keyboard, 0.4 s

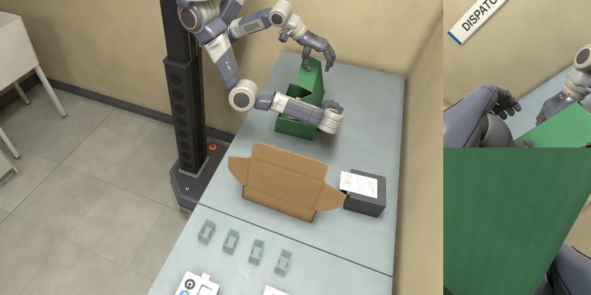R 411 856 927, 10 93 37, 39 -38 84, 89, tips 15 -5 125, 21 99 126, 4 98 126, -13 99 121, -27 99 105. L 351 648 973, 26 96 -10, -90 28 33, 48, tips 16 -16 124, 21 -79 125, 4 -79 125, -13 -80 121, -27 -82 109. Base. Camera 1783, 0 74 67, 100 0 0

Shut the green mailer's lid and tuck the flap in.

R> a1 r1 w2 k1 q1 l3 x1 L> a38 f38 w13 i1 j3 z3 thumb -1 0 0
